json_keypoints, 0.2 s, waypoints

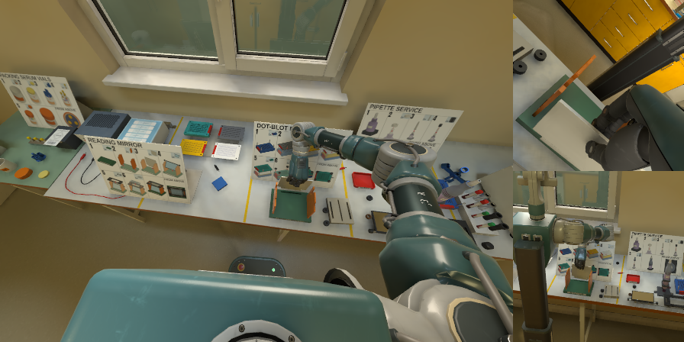R 469 -150 133, -2 7 -100, -100 -8 1, 0, tips 15 38 124, 22 53 126, 4 52 124, -12 49 122, -27 49 110. Base. Head 4 60. Camera 122 1 805, 50 4 -87, 7 -100 0
{"arm": {"points": [471.6, -158.6, 252.3, 479.2, -149.3, 132.5, 459.3, -150.9, 132.8], "thumb": [15.1, 37.9, 123.8], "index": [21.6, 52.6, 125.7], "middle": [4.2, 51.6, 124.1], "ring": [-12.2, 49.3, 122.1], "little": [-27.2, 49.3, 109.6]}, "base": [0.0, 0.0, 0.000], "head": [0.071, 1.046]}

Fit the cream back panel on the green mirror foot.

{"arm": {"points": [462.7, -159.2, 248.7, 467.1, -149.1, 128.8, 446.9, -150.6, 129.6], "thumb": [14.7, 52.0, 118.8], "index": [20.1, 42.7, 121.6], "middle": [4.4, 50.0, 122.8], "ring": [-12.4, 46.2, 120.2], "little": [-28.0, 50.1, 109.6]}}
